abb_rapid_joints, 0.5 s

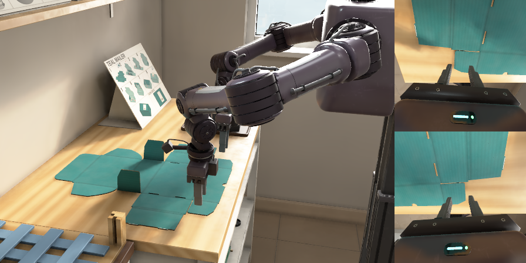R joints 66 47 -87 106 -74 -16 145, 419 -158 914, 1 11 -99, -1 -99 -11, 40. L joints 76 53 -99 107 -68 -11 142, 420 194 914, 0 -11 -99, 0 -99 11, 40. Torso joints 832. Base. Camera 183 1295 1534, 21 -91 -36, -97 -23 2
T_ROB_R: MoveAbsJ [66.3,47.4,-86.8,105.5,-74.4,-16.0,144.6], vmax, fine, tool0;
T_ROB_R: g_MoveTo 40.2;
T_ROB_L: MoveAbsJ [75.5,52.6,-98.6,107.1,-67.9,-10.8,142.2], vmax, fine, tool0;
T_ROB_L: g_MoveTo 40.5;
Set_torso [832.4];
Set_base [0.0,0.0,0.0];

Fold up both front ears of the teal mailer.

T_ROB_R: MoveAbsJ [63.5,44.3,-88.2,100.2,-71.2,-17.8,141.6], vmax, fine, tool0;
T_ROB_L: MoveAbsJ [72.2,49.8,-99.6,101.8,-64.3,-12.1,138.7], vmax, fine, tool0;
Set_base [-0.1,0.0,0.0];
